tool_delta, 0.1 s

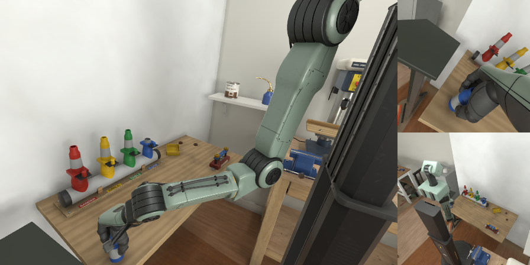R -197 556 394, 0 100 0, -82 0 58, 34, tips 19 30 149, 31 82 150, 8 82 150, -13 49 80. Base. Camera 610, 4 38 92, 99 -10 0

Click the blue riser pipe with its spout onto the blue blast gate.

R500500501500500500494t500504500i500496500m500498500r500500500 B500500500
